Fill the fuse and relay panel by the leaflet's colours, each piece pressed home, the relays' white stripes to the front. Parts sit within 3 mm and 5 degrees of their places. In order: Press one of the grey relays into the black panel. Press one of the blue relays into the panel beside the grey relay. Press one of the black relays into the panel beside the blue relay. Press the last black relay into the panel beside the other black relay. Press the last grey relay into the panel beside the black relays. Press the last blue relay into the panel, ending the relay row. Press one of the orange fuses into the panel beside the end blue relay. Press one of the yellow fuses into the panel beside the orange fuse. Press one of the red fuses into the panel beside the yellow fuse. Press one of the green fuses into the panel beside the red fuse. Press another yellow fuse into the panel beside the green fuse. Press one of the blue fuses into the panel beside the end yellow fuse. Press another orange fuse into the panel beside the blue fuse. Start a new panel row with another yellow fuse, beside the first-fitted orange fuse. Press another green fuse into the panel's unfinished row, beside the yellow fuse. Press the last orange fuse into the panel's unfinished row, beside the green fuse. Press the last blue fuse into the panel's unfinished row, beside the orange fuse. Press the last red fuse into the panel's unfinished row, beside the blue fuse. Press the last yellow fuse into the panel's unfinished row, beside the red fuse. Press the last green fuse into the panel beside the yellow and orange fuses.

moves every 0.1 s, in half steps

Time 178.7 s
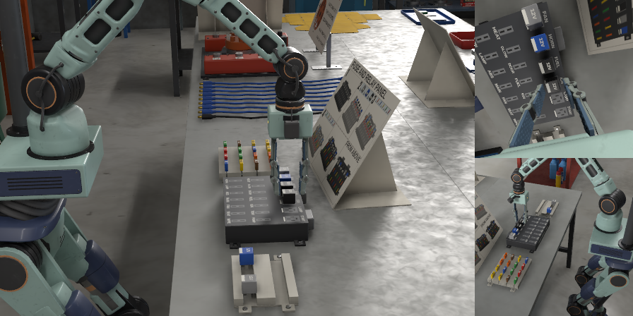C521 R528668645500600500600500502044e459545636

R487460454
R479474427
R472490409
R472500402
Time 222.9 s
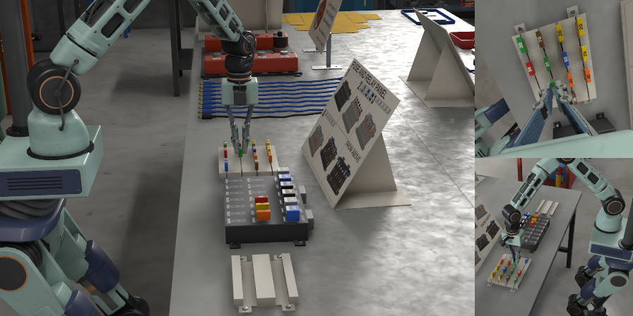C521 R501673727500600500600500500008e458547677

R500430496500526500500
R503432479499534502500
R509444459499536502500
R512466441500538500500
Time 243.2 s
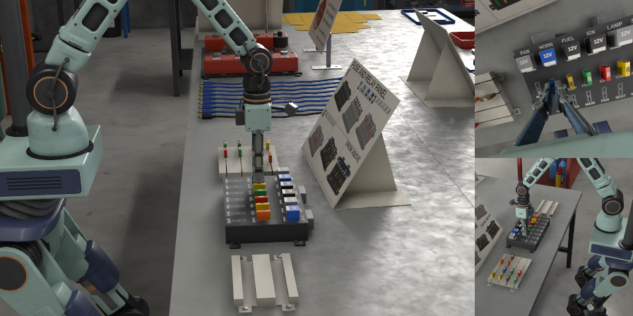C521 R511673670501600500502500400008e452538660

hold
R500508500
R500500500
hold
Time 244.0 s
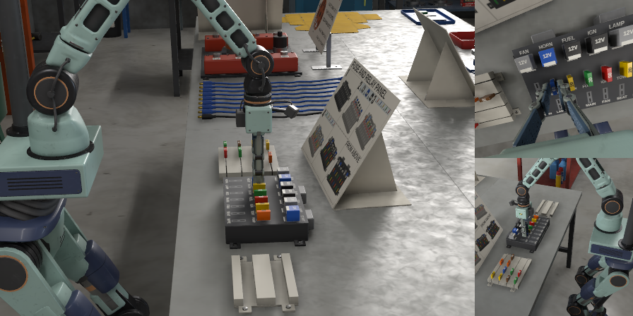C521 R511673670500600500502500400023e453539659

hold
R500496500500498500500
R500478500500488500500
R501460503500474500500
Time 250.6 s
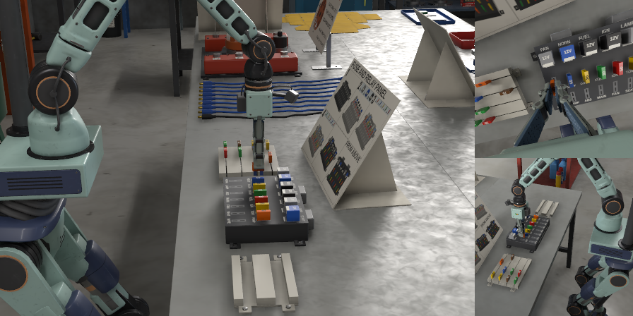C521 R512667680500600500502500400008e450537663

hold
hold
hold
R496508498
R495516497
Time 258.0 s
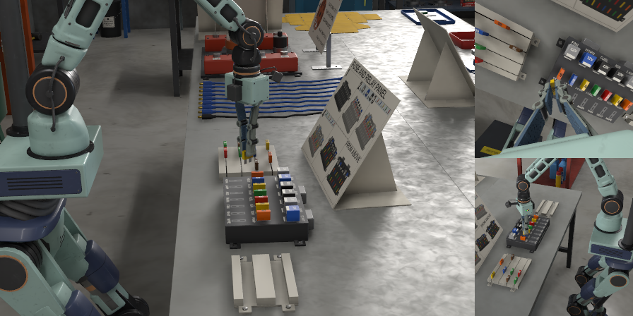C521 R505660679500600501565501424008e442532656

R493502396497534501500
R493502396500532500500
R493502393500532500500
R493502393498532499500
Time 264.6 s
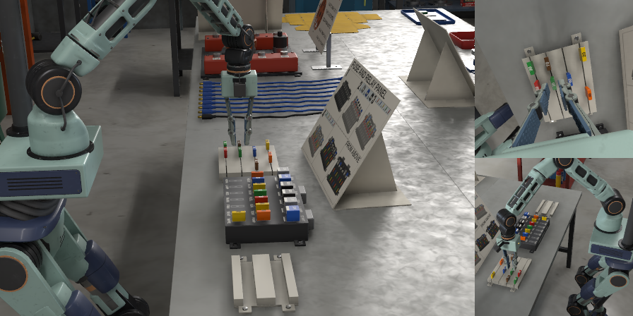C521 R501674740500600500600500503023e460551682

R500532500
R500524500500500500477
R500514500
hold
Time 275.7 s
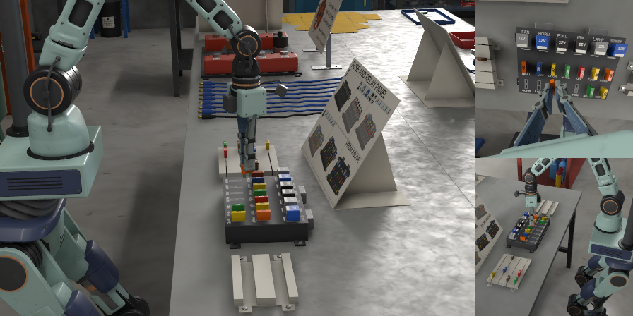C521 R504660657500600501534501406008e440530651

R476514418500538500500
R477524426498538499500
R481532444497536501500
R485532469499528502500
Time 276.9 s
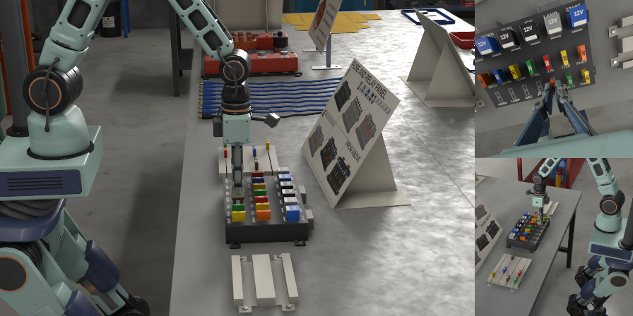C521 R499670641500600500502500400008e442532646

R498524499
R499524502
R502526501
R502522501
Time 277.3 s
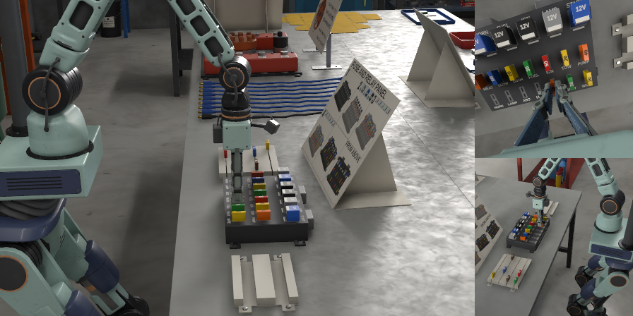C521 R498673641500600500502500400008e445533646

hold
R501506498
R501500498
R500498500
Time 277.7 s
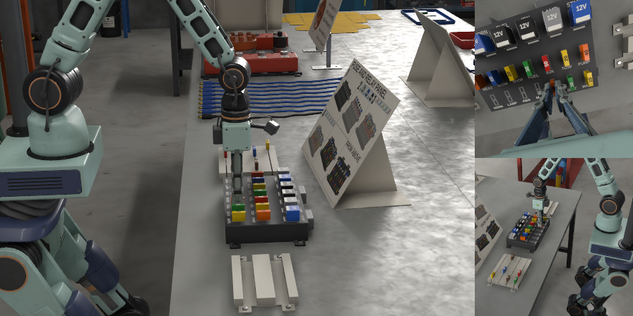C521 R498673641500600500502500400008e445533646

hold
hold
R501498498500500500515
hold
hold
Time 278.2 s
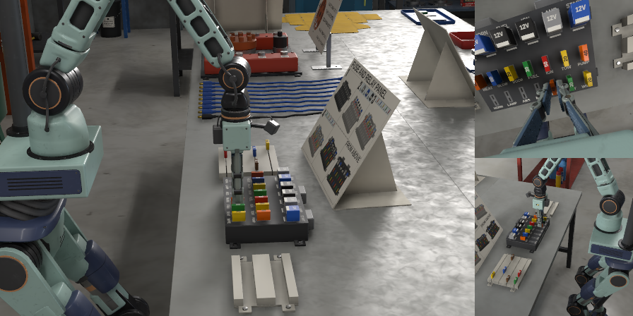C521 R499673640500600500502500400020e445533646

hold
hold
hold
R499488502500492500500
R499468502500480500500
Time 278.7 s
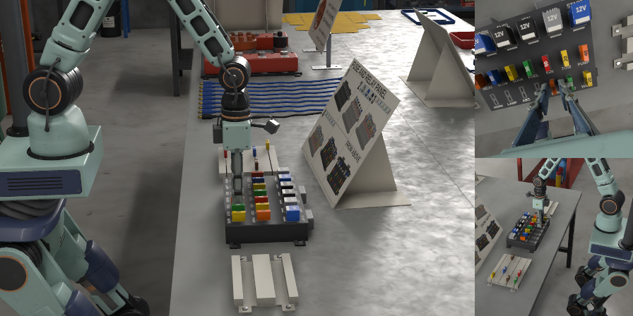C521 R498672641500600500505500400023e444533646

R502458517500470500500
R507458545500464500500
R511472572500462500500
R512490591500462500500
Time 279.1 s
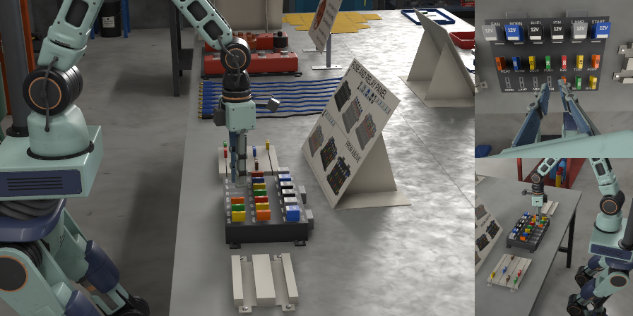C521 R500664650501600500530500405023e439530648

R512500598501462503500
R512504603501460503500
R513504601500462500500
R513502601501462498500
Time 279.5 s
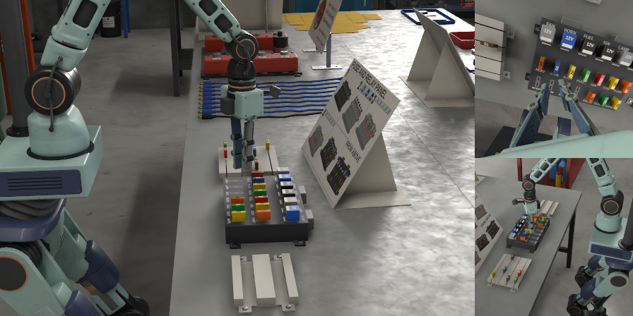C521 R502664672500600499556500417023e443532655

R513504601503462499500
R514504599503460499500
R511504600500462500500
R513502601500462500500
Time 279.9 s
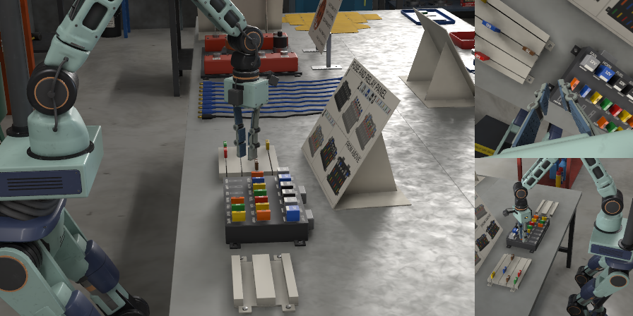C521 R505665694500600500578500438023e448536662

R513502601501460498500
R514502599503460499500
R511504600502462501500e533534532
R511508600500462500500
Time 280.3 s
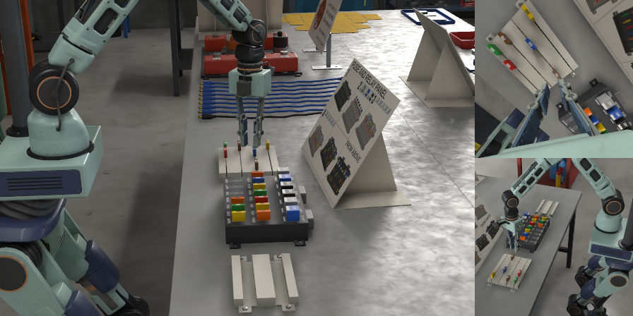C521 R508665716499600500593500464023e455543670

R513514596501462498500
R512520594503462499500
R510526577503464499500
R506532551501466498500
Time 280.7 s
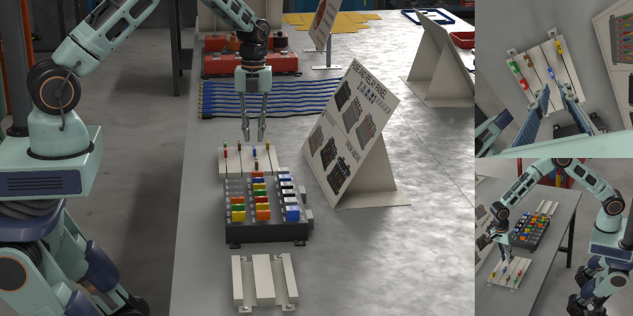C521 R511670736499600500600501492023e462553680

R502524529501476498500
R500510512
R502502501503498499500
hold
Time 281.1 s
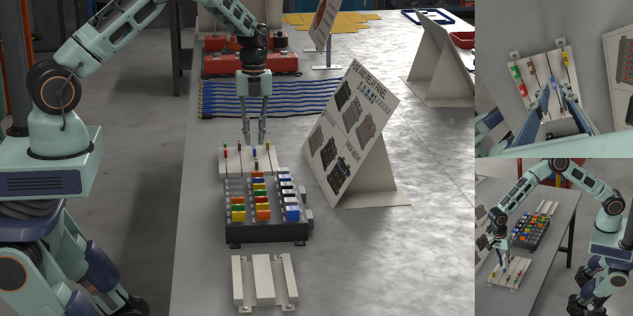C521 R511673740500600500600500503023e464556682

R501500498500500500500
R500500500
hold
R500508500
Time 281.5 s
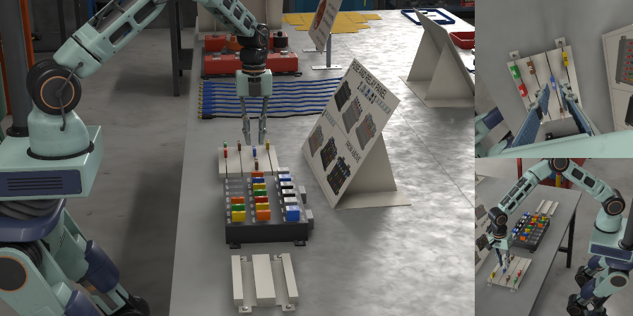C521 R511673740500600500600500503023e464556682

R500522500
R499530502
R499528502
R498520499500500500477
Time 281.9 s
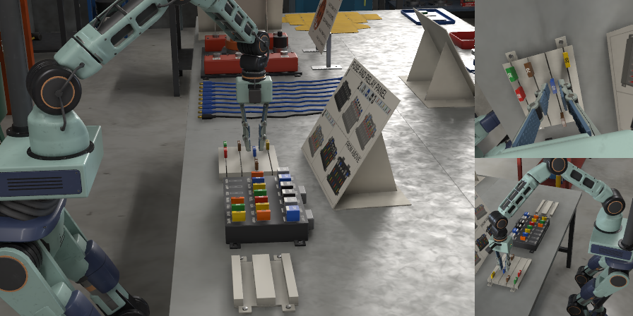C521 R511678740500600500600500503023e465559683

hold
hold
hold
hold
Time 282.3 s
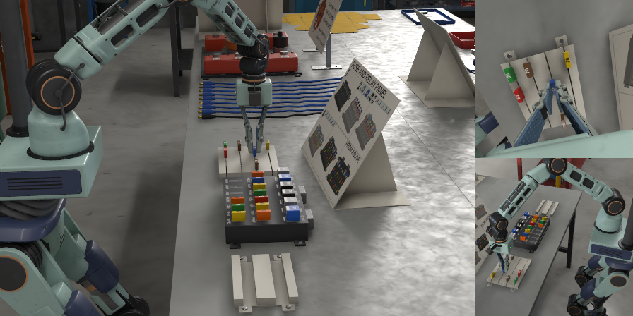C521 R511679740500600500600500503008e466559684

hold
hold
R500478500
R500454500500502500500
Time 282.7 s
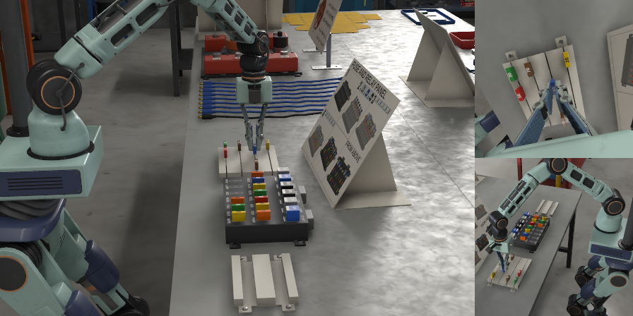C521 R511676740500600500600500503008e465558683

R499434497500514500500
R499426493500526500500
R496430470500534500500
R494444444499538502500
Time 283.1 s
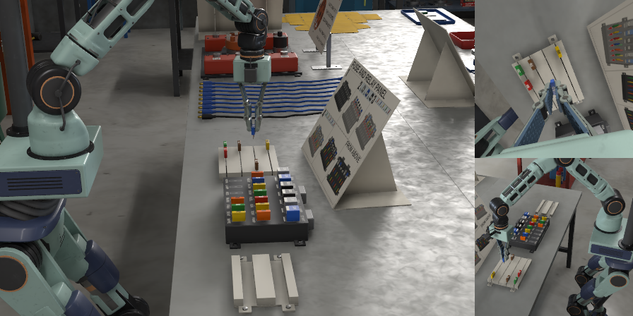C521 R510661735501600500598499482008e459549679

R491468424499538502500
R490490415499538502500
R490502410500540500500
R491502408500540500500
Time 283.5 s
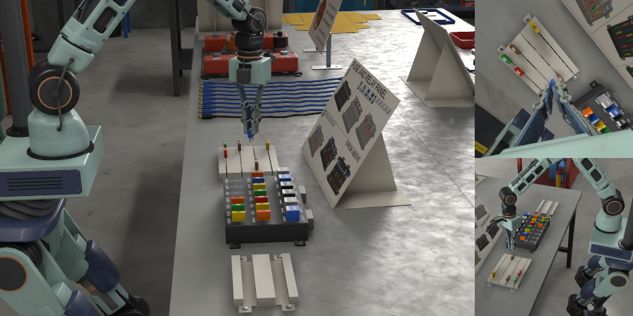C521 R508659719501600501590500457008e452540670

R490502410499538502500
R488502409499538502500
R488502409497538501500
R490502410497538501500
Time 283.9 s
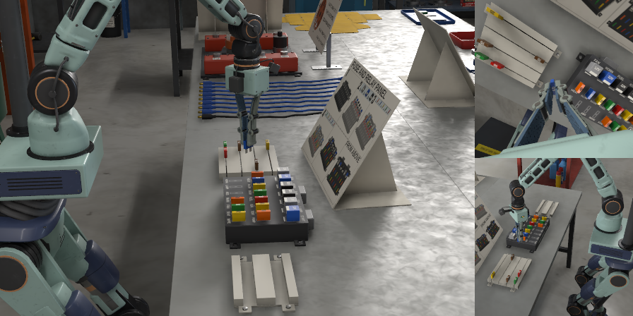C521 R506659697500600500572500430008e446535663

R490502410499538502500
R490502410500540500500
R488502409500540500500
R490502410499538502500
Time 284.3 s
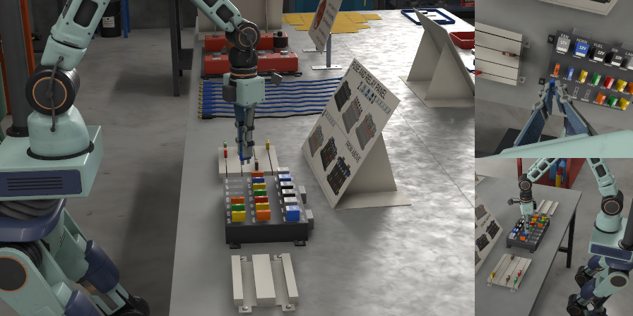C521 R504659679501600501551500414008e441531657

R490502410499538502500
R489504412497538501500
R487514415498538499500
R486524422498538499500
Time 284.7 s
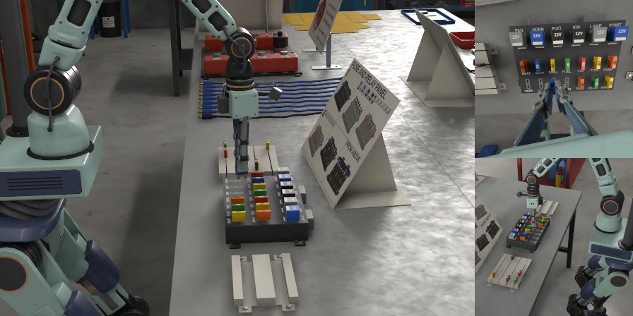C521 R501662657500600500520500402008e439530652

R486532442500536500500
R489532466499530502500
R493520484497518501500
hold
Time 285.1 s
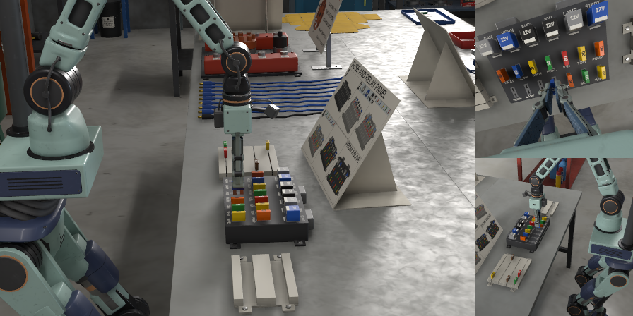C521 R499667651500600500502500400008e441531650

R500500500
hold
hold
hold
R496508498
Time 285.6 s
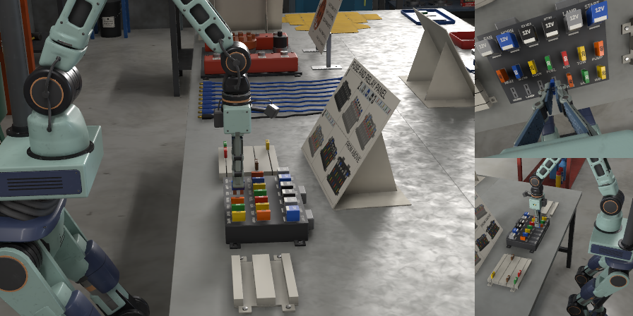C521 R499667651500600500502500400008e441531650

R495516497
R496522498
R500524500
R500526500
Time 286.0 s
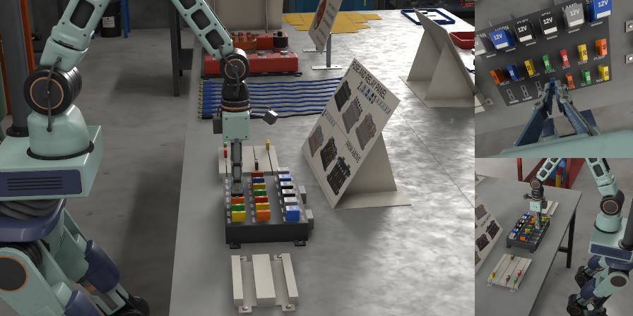C521 R498671650500600499502499400008e443532650

R502526501
R502522501
R502518501
R502506501
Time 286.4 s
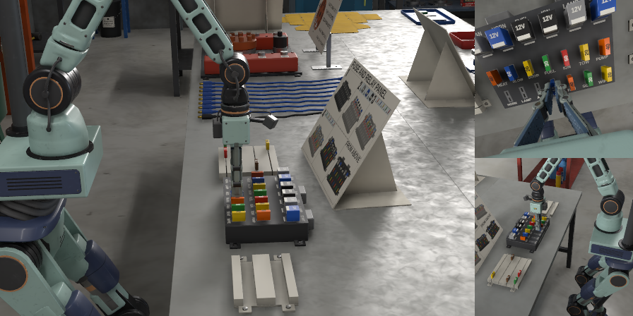C521 R498673650500600499502499400008e445533650

R502500501
R502498501
hold
hold
R502498501501500498515
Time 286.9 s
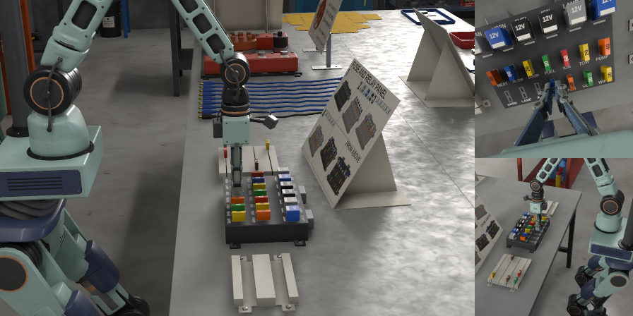C521 R498673650500600500502500400008e445533650

hold
hold
hold
R498488499500494500500
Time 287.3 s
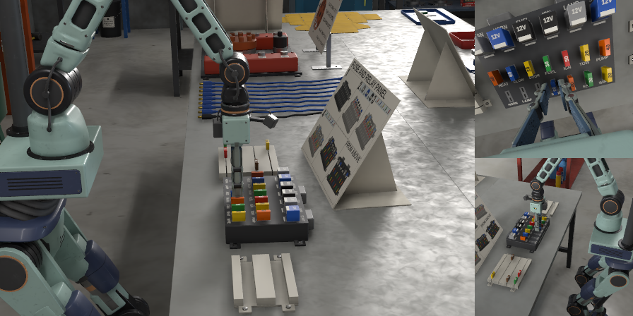C521 R498673650501600500503500400023e445533650

R498468499500480500500
R498458515502470501500
R496460544501464503500
R494472570499462502500
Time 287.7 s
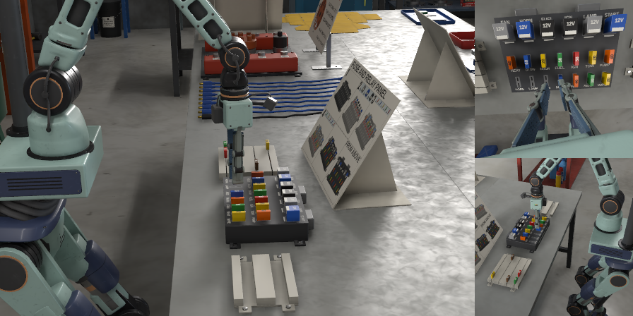C521 R498664657500600500526500404023e439530650

R493490583500462500500
R494500586500462500500
R495504588500460500500
R492504589500460500500
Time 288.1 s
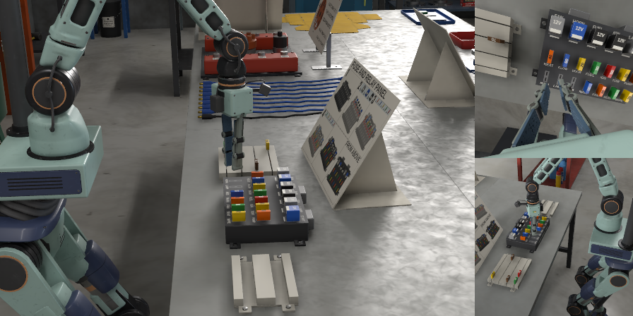C521 R496664676500600499553500415023e439530656

R492502589502462501500
R493502587502462501500
R493504587501462498500
R492504589501460498500
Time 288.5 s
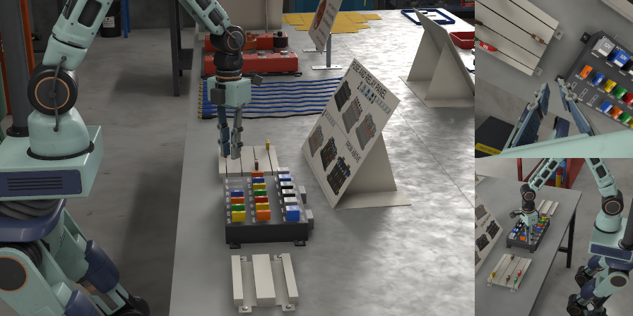C521 R495665696500600500576499435023e442532662

R492502589502462501500
R493502587502462501500
R493504587500462500500
R492504589500460500500
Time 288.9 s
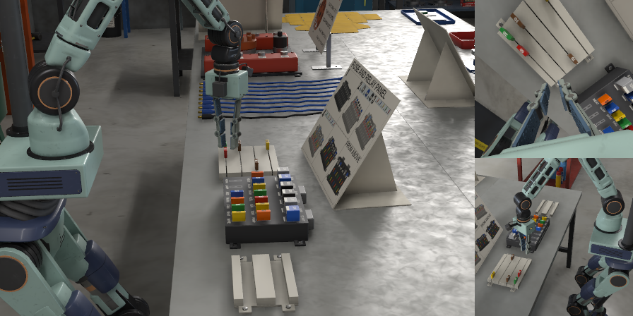C521 R493665715500600499591500460023e446535669

R494506590503462499500
R494512586503462499500
R493520583500462500500
R494528572500464500500
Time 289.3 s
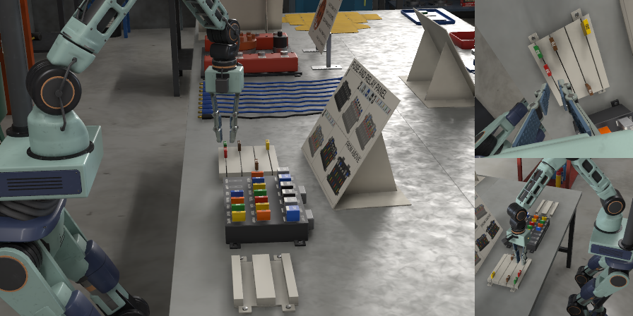C521 R491669734500600499599500488023e451542678

R496532553503466499500
R498524529503476499500
R499510511
hold
